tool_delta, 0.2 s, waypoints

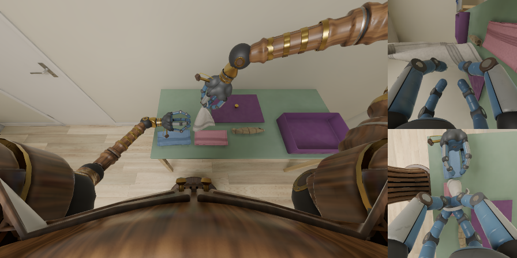R 69 552 441, -34 94 0, 69 25 67, 4, tips 0 -13 176, 10 -4 174, -1 11 174, -13 2 176. L -41 771 466, 100 5 7, 2 70 -71, 42, tips 0 31 179, 30 0 179, 0 -31 179, -31 0 179. Base. Head 0 62. Camera 1786, 0 89 47, 100 0 0

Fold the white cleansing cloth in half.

R500500500500500499496t500513491i481504487m501481487r522498485 L500500500498500500501i500500500m500499500r500500500 B500501500 E501500
